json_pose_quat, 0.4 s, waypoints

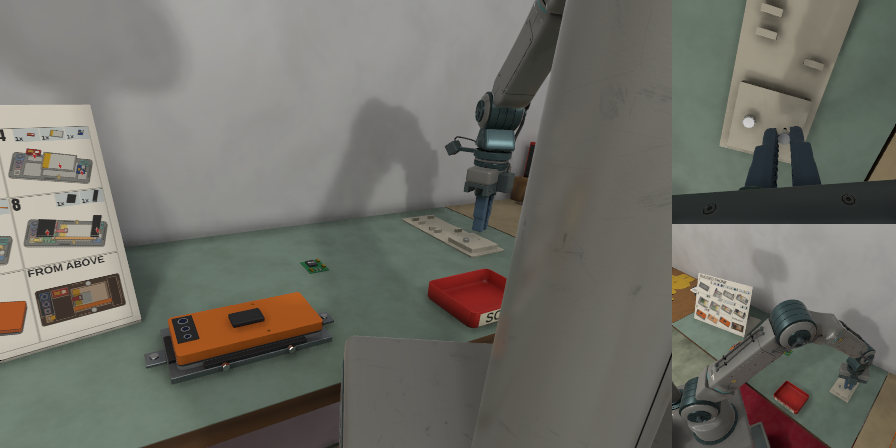R 618 -55 46, -1 0 -100, 77 -64 -1, 10. Base. Camera -197 232 325, 94 1 -34, 3 -100 5
{"arm": {"position": [0.618, -0.055, 0.046], "rotation": [0.002, -0.905, -0.424, 0.006], "gripper": 0.010}, "base": [0.000, 0.000, 0.000]}

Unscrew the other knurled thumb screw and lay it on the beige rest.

{"arm": {"position": [0.619, -0.060, 0.033], "rotation": [0.091, -0.901, -0.422, 0.046], "gripper": 0.006}, "base": [0.000, 0.000, 0.001]}
